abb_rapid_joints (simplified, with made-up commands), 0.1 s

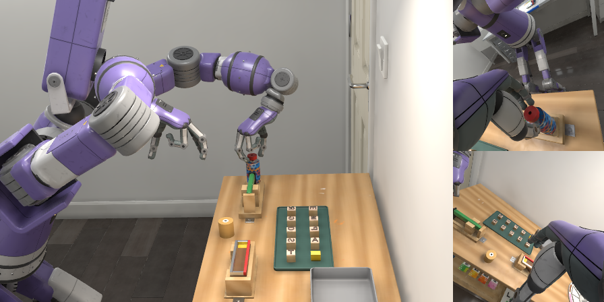R joints 154 27 -78 136 -88 100 -72, 355 -16 255, 0 0 -100, 100 0 0, 96, tips 15 -12 123, 24 105 124, 6 106 125, -10 40 66. L joints -40 137 62 65 136 -105 -130, 506 289 112, 0 0 -100, 85 53 0, 34, tips 15 -23 124, 23 -71 126, 6 -71 126, -10 -40 66. Torso joints 327. Base. Camera 614 -1277 796, -11 91 -39, 99 8 -8
T_ROB_R: MoveAbsJ [154.0,27.1,-78.5,135.6,-87.6,100.0,-71.8], v10, fine, tool0;
T_ROB_R: g_MoveTo 96.0;
T_ROB_R: Set_thumb [15.0,-12.3,123.0];
T_ROB_R: Set_index [23.9,105.4,124.4];
T_ROB_R: Set_middle [6.1,106.3,125.3];
T_ROB_R: Set_ring [-9.8,40.1,66.0];
T_ROB_L: MoveAbsJ [-40.5,136.6,61.6,64.8,136.2,-104.8,-130.2], v10, fine, tool0;
T_ROB_L: g_MoveTo 33.5;
T_ROB_L: Set_thumb [14.9,-22.6,124.2];
T_ROB_L: Set_index [23.4,-70.8,125.5];
T_ROB_L: Set_middle [6.0,-71.4,125.7];
T_ROB_L: Set_ring [-9.7,-40.3,66.0];
Set_torso [327.2];
Set_base [0.0,0.0,0.0];

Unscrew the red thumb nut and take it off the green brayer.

T_ROB_R: Set_thumb [14.9,-12.0,123.1];
T_ROB_R: Set_index [23.6,105.5,124.3];
T_ROB_R: Set_middle [5.4,106.3,125.3];
T_ROB_R: Set_ring [-9.8,40.1,65.9];
T_ROB_L: MoveAbsJ [-40.5,136.6,61.6,64.7,136.2,-104.8,-130.0], v10, fine, tool0;
T_ROB_L: g_MoveTo 31.8;
T_ROB_L: Set_thumb [14.9,-23.6,124.2];
T_ROB_L: Set_index [23.4,-68.8,125.5];
T_ROB_L: Set_middle [6.0,-69.4,125.7];
T_ROB_L: Set_ring [-9.8,-40.0,65.4];
Set_base [-0.2,-0.1,0.0];
